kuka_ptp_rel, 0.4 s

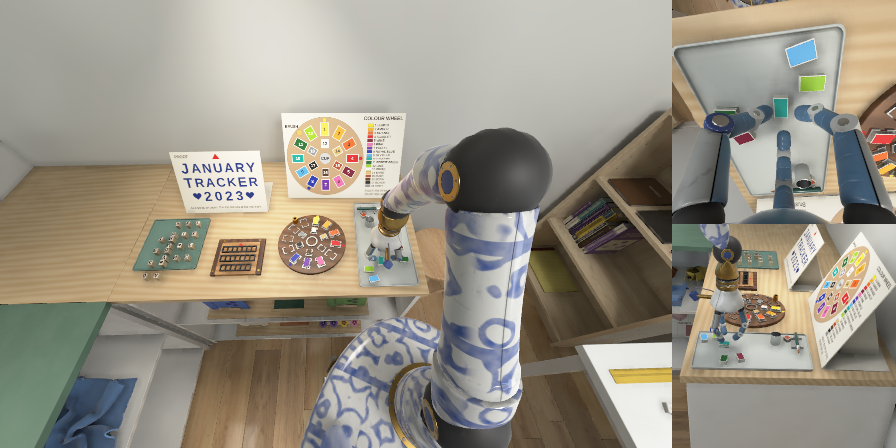R joints -31 31 -2 121 2 28 -50, 400 190 42, 0 0 -100, 21 98 0, 30, tips 0 -23 146, 19 11 146, -20 11 147. Torso joints 532. Base. Camera 6 179 745, 52 22 -82, 39 -92 0

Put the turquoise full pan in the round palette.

PTP_REL {A1 0.30, A2 0.42, A3 0.06, A4 0.08, A5 0.01, A6 -0.50, A7 -0.25}
GRIP(29.6)
